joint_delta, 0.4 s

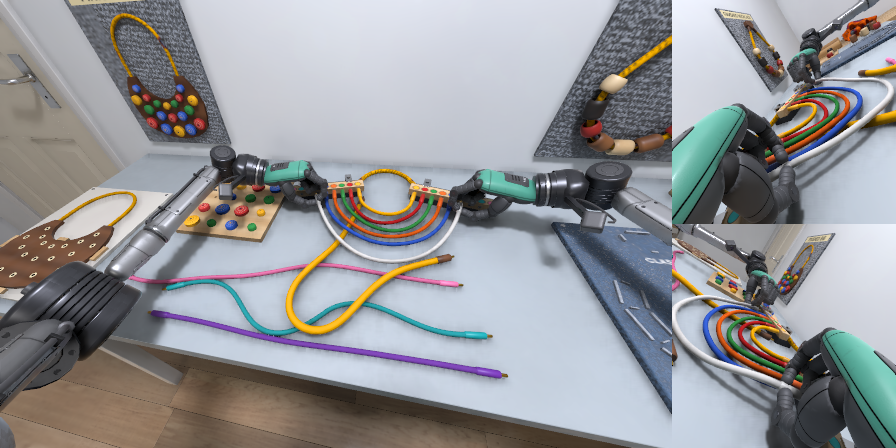R joints 76 46 -59 68 137 -61 -76, 642 -152 28, 9 56 -82, 26 78 56, 0, tips 17 38 105, 19 56 108, 6 45 63, -10 43 56, -22 41 51. L joints 68 35 -37 61 119 -74 -72, 647 146 27, 4 -58 -82, -23 79 -57, 0, tips 18 -36 109, 19 -54 108, 7 -45 63, -10 -43 56, -22 -42 51. Torso joints 125. Base. Head 10 27. Camera 217 16 380, 71 16 -69, 17 -98 -5

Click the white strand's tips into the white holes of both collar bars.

R505487497474501481503500t505523484i505477482m500499501r500500500l500500500 L535468493423505438462500t503471476i505524482m500500500r500501500l500500500 E500500
